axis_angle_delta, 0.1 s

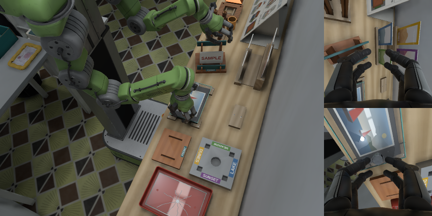R 385 -106 50, -1 -5 -100, 95 -31 0, 32, tips 18 -24 147, 18 24 147, -18 21 146, -18 -22 146. L 456 246 191, 49 29 -82, 86 -5 50, 32, tips 19 24 147, 18 -24 147, -18 -24 146, -18 24 146. Base. Camera 596 -561 986, -28 42 -86, 92 39 -11

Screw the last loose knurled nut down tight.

right position: 0.0 0.0 0.9; gripper: 3.3; thumb: 0.0 0.0 0.0; index: 0.0 0.1 0.0; middle: 0.0 0.2 0.0; ring: 0.0 -0.1 0.0
left position: 0.0 0.0 0.0; gripper: 3.2; thumb: 0.0 0.1 0.0; index: 0.0 0.0 0.0; middle: 0.0 0.1 0.0; ring: 0.0 -0.1 0.0
base: 0.0 0.0 0.0
